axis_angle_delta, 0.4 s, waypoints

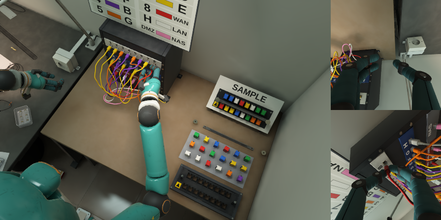R 676 -103 301, 86 43 -26, -45 43 -78, 10, tips 0 -5 144, 12 13 144, -12 32 146. L 503 253 197, 62 -12 -77, 19 98 1, 31, tips 0 25 145, 12 -23 147, -12 -24 147. Base. Camera 162 -395 1171, 40 17 -90, 46 -89 3

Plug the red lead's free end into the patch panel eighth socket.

right position: 0.2 -0.4 0.4; rotation: 0.04 -0.56 -0.83 0.6; gripper: 0.0; thumb: 0.0 1.6 -0.9; index: 0.0 -2.3 -1.2; middle: 0.0 0.0 0.0
left position: 0.0 0.0 0.0; gripper: 3.1; thumb: 0.0 0.0 0.0; index: 0.0 0.0 0.0; middle: 0.0 0.0 0.0
base: 0.0 0.0 0.0
